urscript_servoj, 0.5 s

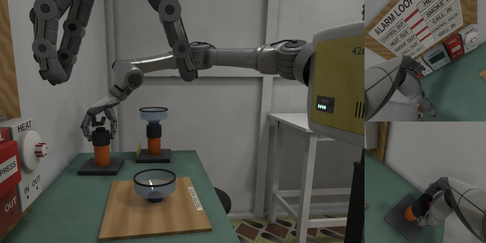R joints 72 73 -77 80 -103 48 -147, 722 -392 120, -1 -1 -100, 100 -5 -1, 55, tips 13 17 134, 25 87 136, 7 88 136, -11 44 71. L joints 73 70 -44 121 71 -91 63, 636 259 348, 0 0 -100, -100 0 0, 104, tips 9 10 133, 25 -112 135, 7 -113 135, -11 -113 131. Torso joints 718. Base. Camera 639 525 347, -21 -96 -19, -98 22 1
servoj([1.2546, 1.2763, -1.3388, 1.3897, -1.8008, 0.8335, -2.5728]) # right
rq_move(120) # right
set_thumb([0.013, 0.017, 0.134]) # right
set_index([0.025, 0.087, 0.136]) # right
set_middle([0.007, 0.088, 0.136]) # right
set_ring([-0.011, 0.044, 0.071]) # right
servoj([1.2655, 1.2228, -0.7679, 2.1096, 1.2307, -1.5924, 1.1066]) # left
rq_move(0) # left
set_thumb([0.009, 0.010, 0.133]) # left
set_index([0.025, -0.112, 0.135]) # left
set_middle([0.007, -0.113, 0.135]) # left
set_ring([-0.011, -0.113, 0.131]) # left
set_torso([0.718])
set_base([0.000, 0.000, 0.0000])

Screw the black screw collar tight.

servoj([1.2479, 1.2803, -1.3352, 1.3908, -1.7956, 0.8163, -2.5741]) # right
rq_move(164) # right
set_thumb([0.015, 0.039, 0.130]) # right
set_index([0.025, 0.077, 0.135]) # right
set_middle([0.007, 0.077, 0.133]) # right
set_ring([-0.011, 0.044, 0.066]) # right
set_base([0.000, 0.000, -0.0002])
